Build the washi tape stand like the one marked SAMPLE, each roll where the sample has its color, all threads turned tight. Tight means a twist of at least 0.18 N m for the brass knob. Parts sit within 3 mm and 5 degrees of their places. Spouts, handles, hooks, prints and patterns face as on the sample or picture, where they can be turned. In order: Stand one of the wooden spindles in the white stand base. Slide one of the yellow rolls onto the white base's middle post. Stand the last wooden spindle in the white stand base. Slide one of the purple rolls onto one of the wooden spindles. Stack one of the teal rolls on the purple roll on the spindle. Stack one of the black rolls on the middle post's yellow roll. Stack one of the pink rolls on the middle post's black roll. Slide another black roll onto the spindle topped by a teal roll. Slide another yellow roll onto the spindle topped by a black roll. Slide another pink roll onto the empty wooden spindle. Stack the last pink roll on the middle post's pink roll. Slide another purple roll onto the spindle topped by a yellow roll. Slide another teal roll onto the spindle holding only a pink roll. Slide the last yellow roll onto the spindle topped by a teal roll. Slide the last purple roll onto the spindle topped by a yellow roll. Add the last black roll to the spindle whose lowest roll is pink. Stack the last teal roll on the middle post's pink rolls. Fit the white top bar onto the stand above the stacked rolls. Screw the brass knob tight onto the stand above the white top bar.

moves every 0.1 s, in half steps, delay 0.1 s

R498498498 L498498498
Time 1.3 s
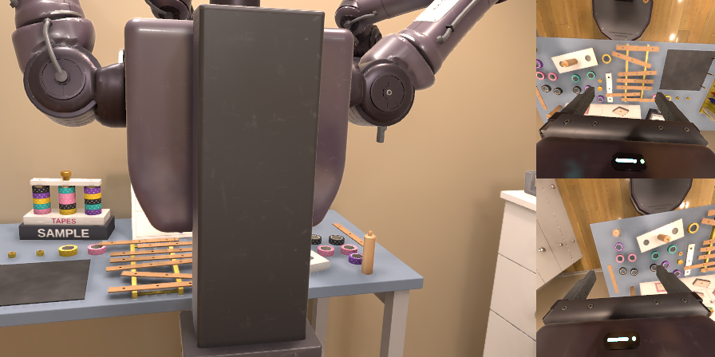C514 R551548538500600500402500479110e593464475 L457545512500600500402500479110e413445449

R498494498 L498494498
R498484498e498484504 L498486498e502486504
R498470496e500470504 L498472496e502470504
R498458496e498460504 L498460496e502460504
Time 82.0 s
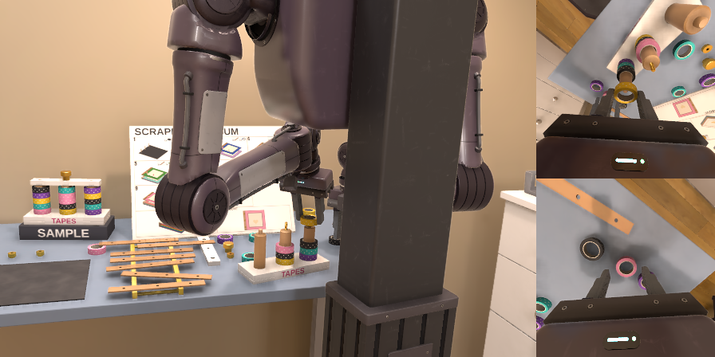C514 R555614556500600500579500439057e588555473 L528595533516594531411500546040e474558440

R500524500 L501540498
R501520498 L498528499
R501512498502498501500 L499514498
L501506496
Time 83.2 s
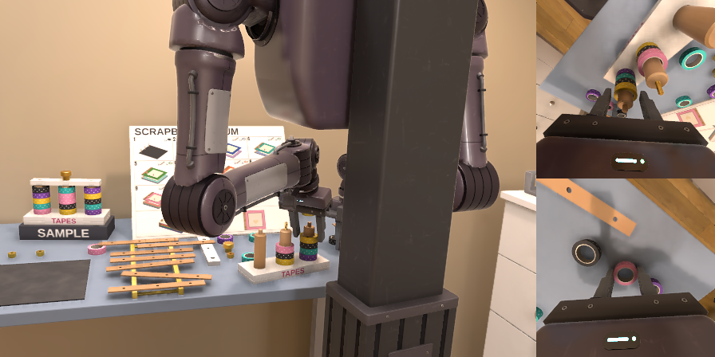C514 R555620556500600500580500439040e591555475 L528604533516594531411500546050e477557437

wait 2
R501486498 L501482498
R501468498 L498462499
R499442498 L496436499
R497418497 L490416499
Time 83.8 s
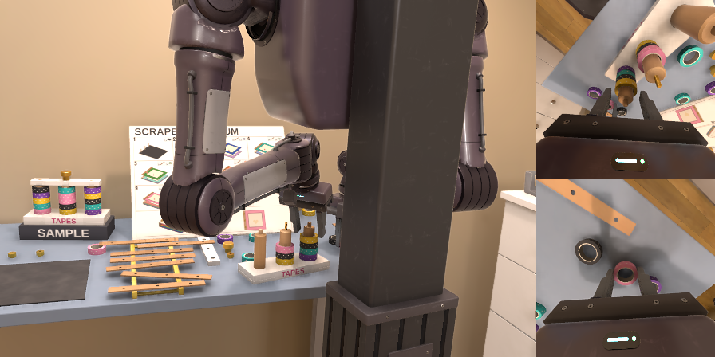C514 R555617556500600500580500439040e589555474 L528600533516594531411500546050e476557438

R491408493 L467420499498500501500
R486412490499500498500 L446438501493500502500
R490444491 L460466501e501502511
R497482495 Le489500518
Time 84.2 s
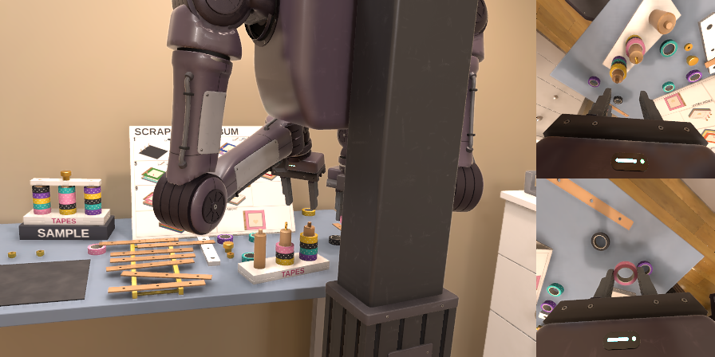C514 R553598555500600500580500440040e582555471 L521583533515595529411500546050e474558441

L501500498499500502500
R501500498 L502500499e487500517
R487488488 L480502498498500501500e490500512
R459466470 L437510503493500504500e504500495
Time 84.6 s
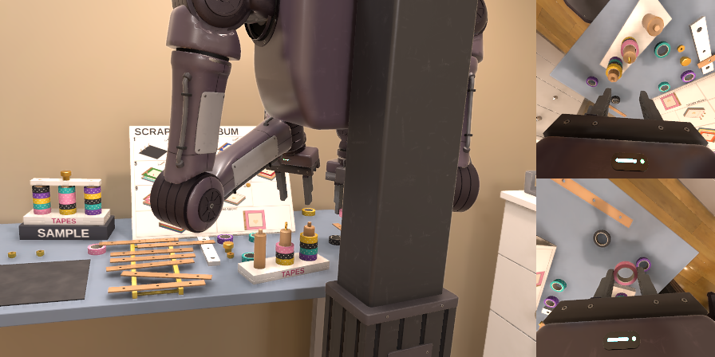C514 R553596555500600500580499440040e581555471 L520582533515595528411500546050e471558445

R437456453 L403518506488500507503
R425468443500502500500 L395522505485500508500
R419480442 L395524505485500508500
R419484442 L396524506488500507500
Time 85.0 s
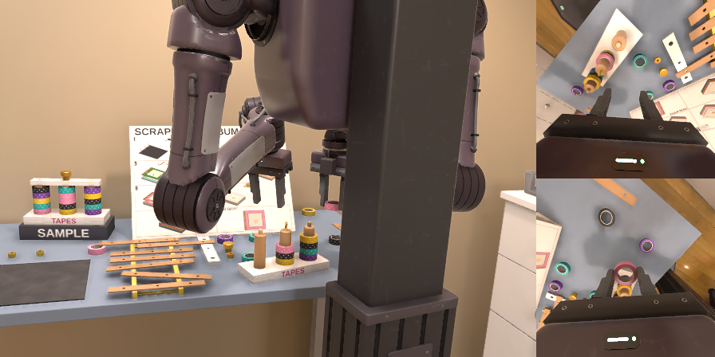C514 R541589546501600500579499439040e584555471 L501586535511597520411500546050e473558443

R419484442 L396524506490500507500
R419484442 L396522508492500506500
R419484442 L396522508495500505500
R419484440 L396524506
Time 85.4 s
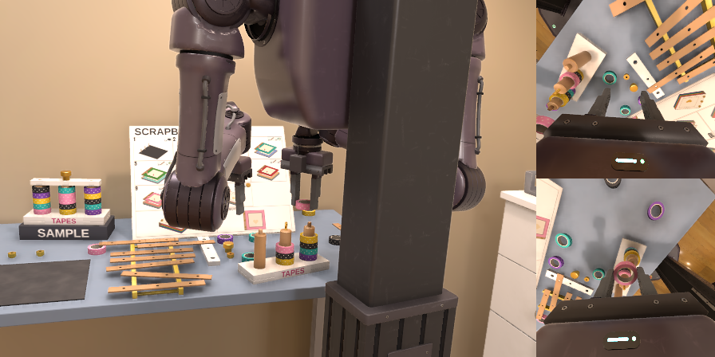C514 R522585533501600500579500439040e585556475 L478591536507599511412501547053e476558445

R421492440 L396524508
R424506445 L398522508502500501500
R438520455 L397522510506500500503
R465530471 L397522510509500498500
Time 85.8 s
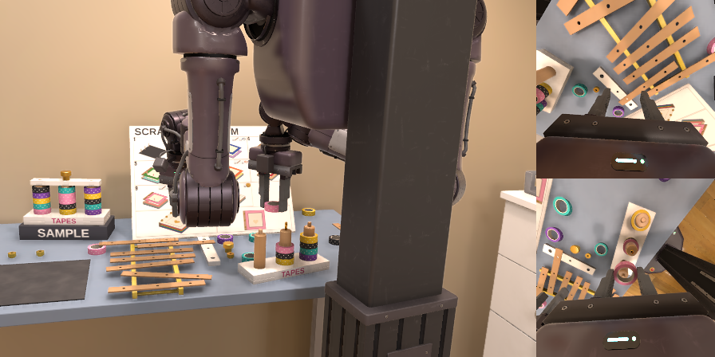C514 R505584520501600500579499439040e580557481 L454597538506599510412501547053e480558450

R485532485 L398522508511500497500
R497522495 L398522508514500496500
R501510498 L398522508514498494500
L398522508514498494500
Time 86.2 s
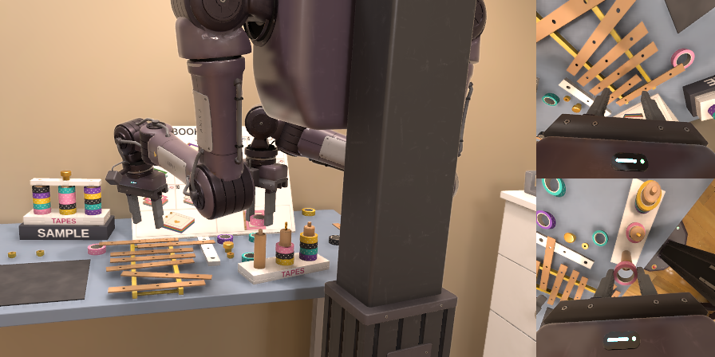C514 R499590516501600500579499439040e579558484 L431603540510598518412501547056e484557463

R502500501 L402520507514500496500
L413516506511500497500
R502500499 L429512507509500498500
L451508505506500500500
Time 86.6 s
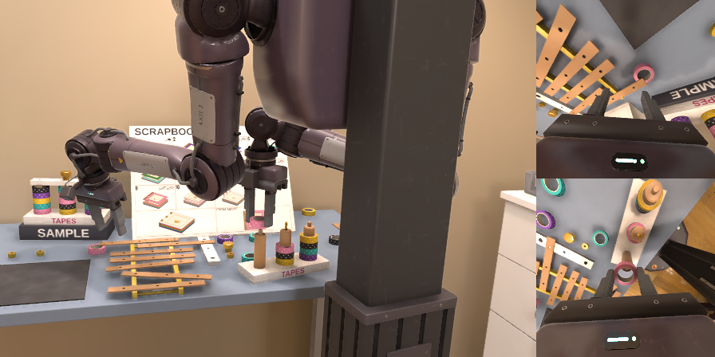C514 R499591517500600500579500439040e579558484 L410608542516595527412501547056e477552478

L472502502
L490498499
L499498498
hold
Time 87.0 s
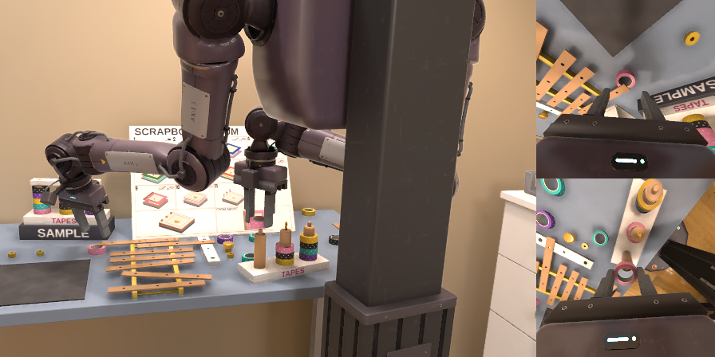C514 R499591516501600500579500439040e580558484 L402610543516594530412500547056e472550481

hold
L502498501
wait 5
R504498499 L504498499
L506496500
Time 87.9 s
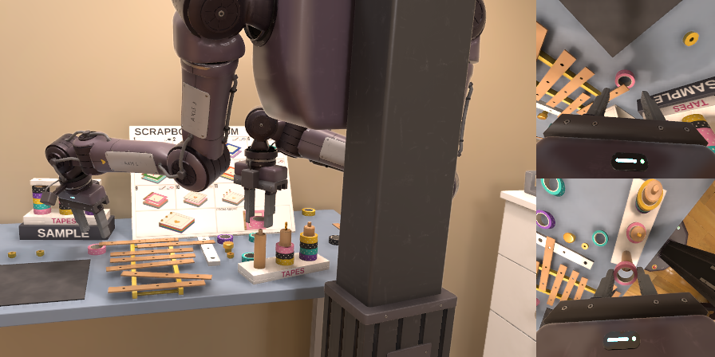C514 R499591516500600500579500439040e580558484 L402610543516594530412500547056e472550481

R504500499
R504500499
hold
R502500499 L502500499
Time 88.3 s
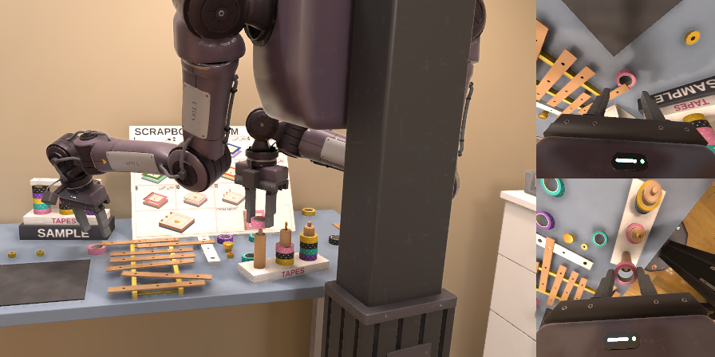C514 R500591517500600500579500439040e580558484 L403609543516594530412500547056e472550481

R505508497 L502504499
R507518498 L502510499
R505528497 L504512499
R502536499 L504512499500498500500
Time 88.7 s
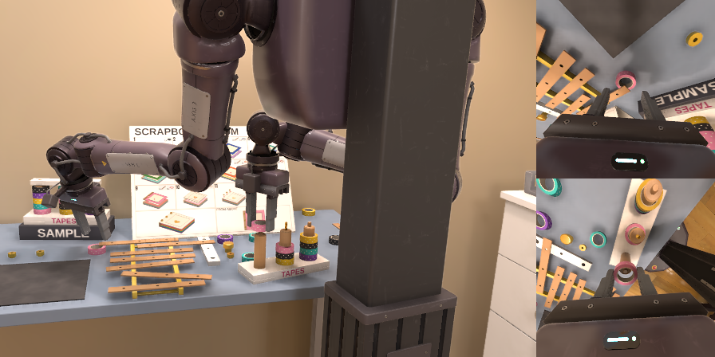C514 R500594516501600500579500439040e581558484 L403611543516594530412500547056e472550481

R502540499501500502500 L502516499
R502544499 L502520499
R502546501 L502522499
R502544501 L502522501
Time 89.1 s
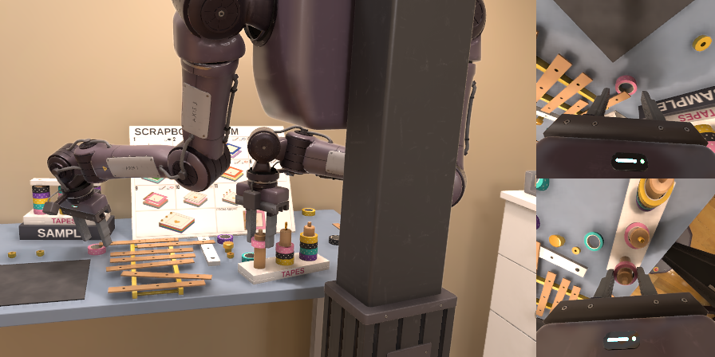C514 R500604516500600500579500439040e584558487 L403616543516594530411500546056e472550481

R502540499 L502514501
R502536499500500500500 L502508499
R502524499 L502504499
R502512499 L502504499
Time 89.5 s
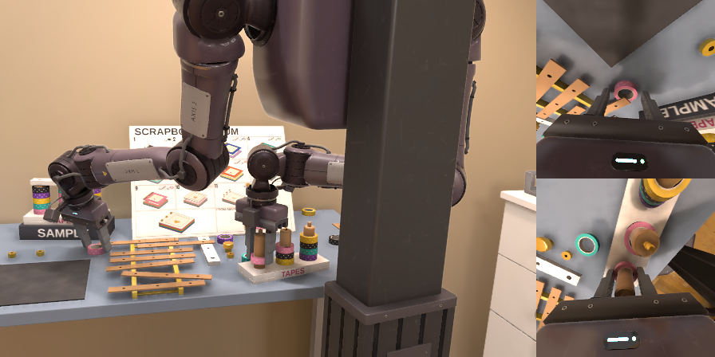C514 R500613516500600500579500439040e586558490 L403619543516594530411500546056e471550481

R502504499
hold
R502500501500500500511 L502496499500500500481
hold
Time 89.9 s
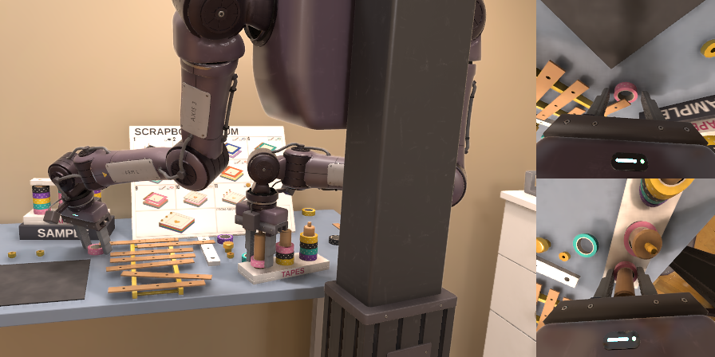C514 R500614516500600500579500439040e586558491 L403620543516594530411500546056e471550482

hold
R502498499
hold
hold
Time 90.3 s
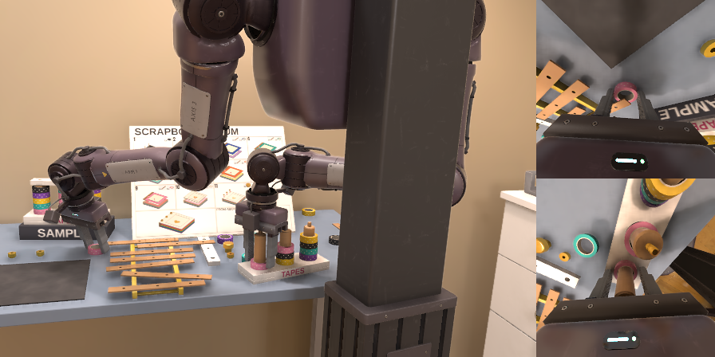C514 R500614516500600500579500439051e586558491 L403620543516594530411500546041e471550482

L500498500
L494498498500500500495
L489498495
L483498493
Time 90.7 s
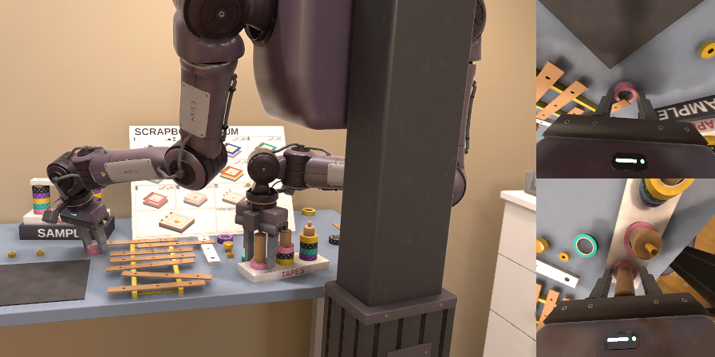C514 R500614516500600500579500439051e586558491 L402620543516594530411501546041e470549482

L481498493
L485500494
L491500495
hold
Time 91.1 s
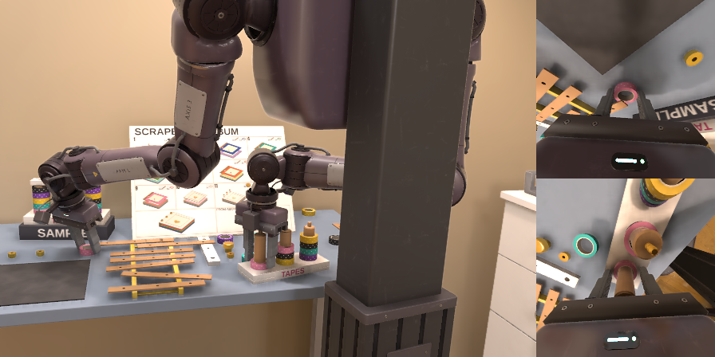C514 R500614516500600500579500439051e586558491 L398620542516594530411501546041e467549482

hold
hold
L502502494
L503504490
L507504481
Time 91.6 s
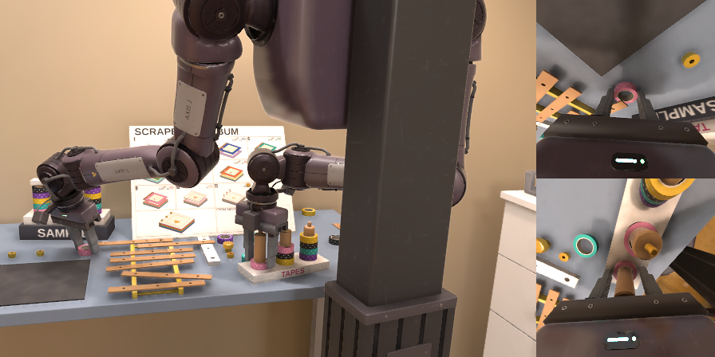C514 R500614516500600500579500439051e586558491 L398620541516594530411500546041e467549482

L510504474500500500500
L510500478
L508496486
hold
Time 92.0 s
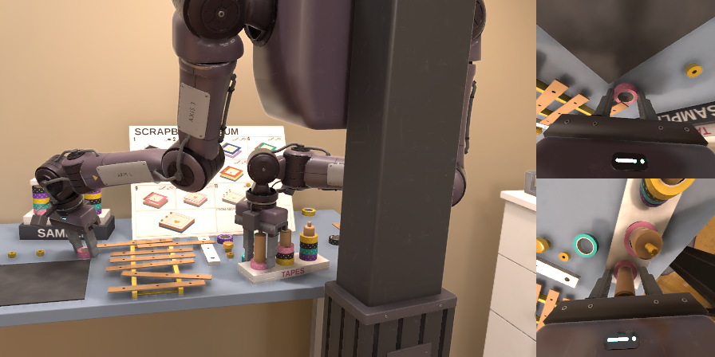C514 R500614516500600500579500439051e586558491 L399620537516594531411500546041e469550480

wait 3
L502496499500500500510
hold
L507498506
L509498513
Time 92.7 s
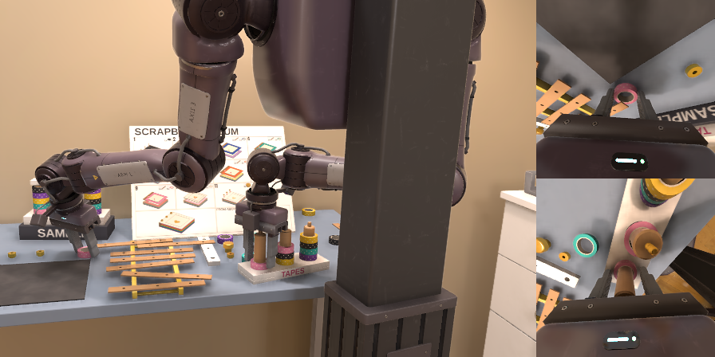C514 R500614516500600500579500439051e586558491 L399620536516594530411500546040e470550480

L512498518
L513496518e502494513
L513496518
L513496520
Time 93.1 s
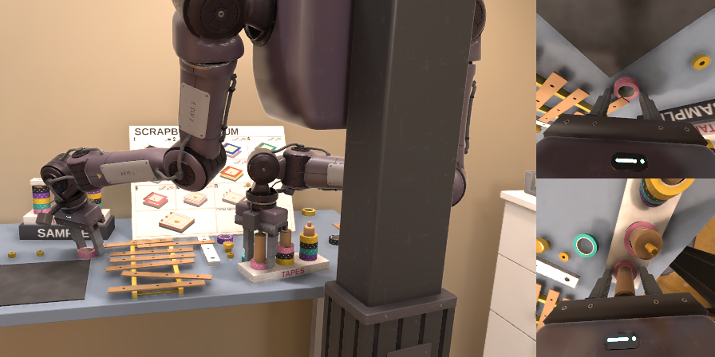C514 R500614516500600500579500439051e586558491 L401620540516594530411500546050e470550482

L513498518
L512498518
L511498513
L508498509
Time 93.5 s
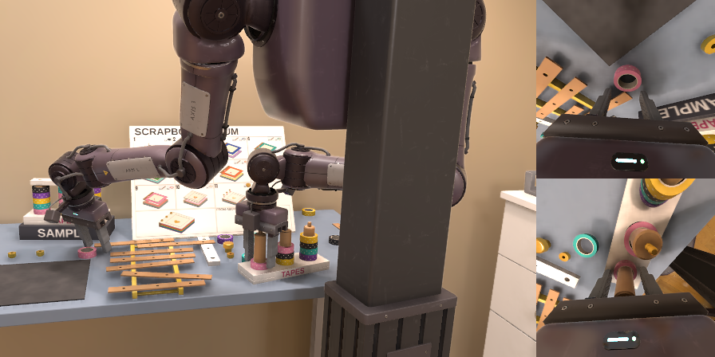C514 R500614516500600500579500439051e586558491 L403620545516594530411500546050e471549483

hold
L502496501
hold
hold
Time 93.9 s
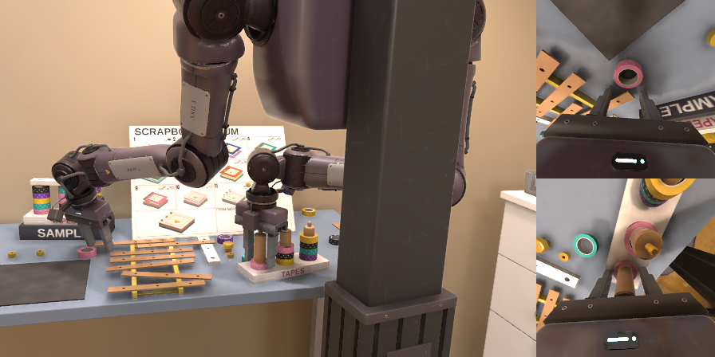C514 R500614516500600500579500439051e586558491 L404620546516594530411500546050e471549483

L498498491501500502500
L493498481
L491498474
L485498471
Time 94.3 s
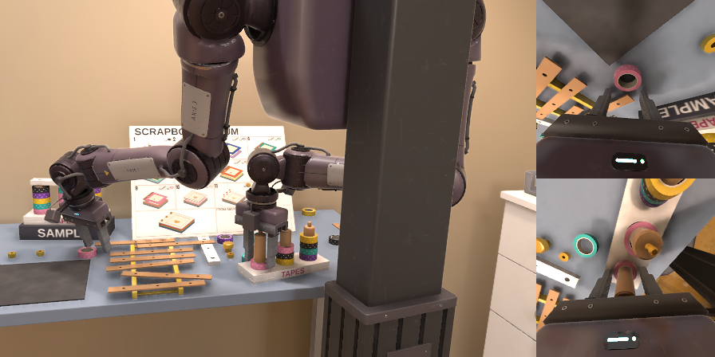C514 R500614516500600500579500439051e586558491 L403619543515594531411499546050e471549483

L487498471
L491498474
L492498483
L496498491
